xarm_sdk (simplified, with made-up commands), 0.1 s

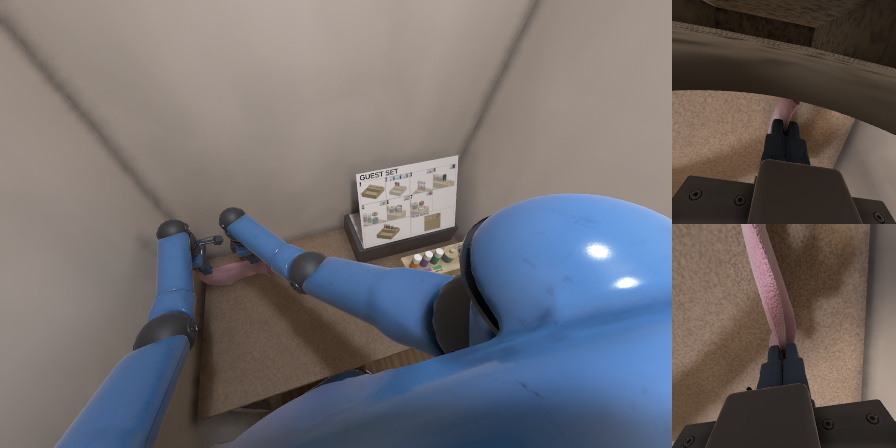R 636 11 143, -1 0 -100, 97 -24 -1, 6. L 672 170 143, 0 0 -100, 97 -23 0, 4. Base. Camera 97 -37 896, 55 -31 -78, -49 -87 0
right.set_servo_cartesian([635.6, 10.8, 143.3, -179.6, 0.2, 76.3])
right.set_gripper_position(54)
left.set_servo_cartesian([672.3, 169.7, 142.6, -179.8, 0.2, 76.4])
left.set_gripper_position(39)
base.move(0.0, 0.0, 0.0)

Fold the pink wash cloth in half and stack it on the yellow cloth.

right.set_servo_cartesian([635.9, 10.9, 152.9, -179.6, 0.2, 76.3])
right.set_gripper_position(65)
left.set_servo_cartesian([673.1, 170.6, 152.2, -179.8, 0.1, 76.5])
left.set_gripper_position(15)
base.move(0.0, 0.1, 0.0)
